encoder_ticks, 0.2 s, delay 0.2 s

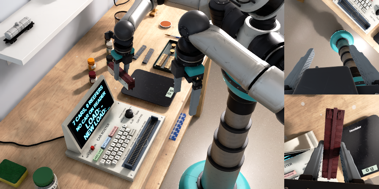R joints 72 67 -78 114 74 -92 -59, 369 -290 119, 5 -13 -99, -96 -27 -1, 32. L joints 125 45 -92 111 -58 102 -111, 322 129 365, 0 0 -100, 0 -100 0, 80. Torso joints 333. Camera 656 678 1011, -26 -66 -71, -93 36 0
2862,2808,1162,3349,2892,998,1375,32,3472,2557,997,3309,1385,3204,784,80,333

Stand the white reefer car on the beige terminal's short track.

2867,2622,1154,3357,2915,910,1829,28,3472,2557,997,3310,1385,3203,784,80,333
